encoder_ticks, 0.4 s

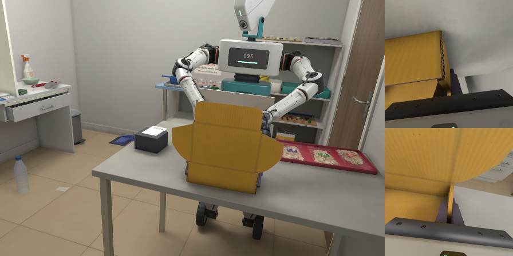R joints 81 12 -117 56 48 -37 -103, 735 -115 28, 70 1 -72, 3 -100 1, 9. L joints 79 15 -112 61 44 -43 -101, 719 129 26, 68 2 -73, -3 100 1, 9. Torso joints 389. Base. Camera 1627 119 531, -91 -24 -33, -28 96 6
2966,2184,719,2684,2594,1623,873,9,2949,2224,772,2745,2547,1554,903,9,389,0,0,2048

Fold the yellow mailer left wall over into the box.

2952,2203,718,2761,2474,1560,1002,49,2949,2267,763,2819,2490,1562,934,49,389,0,0,2048
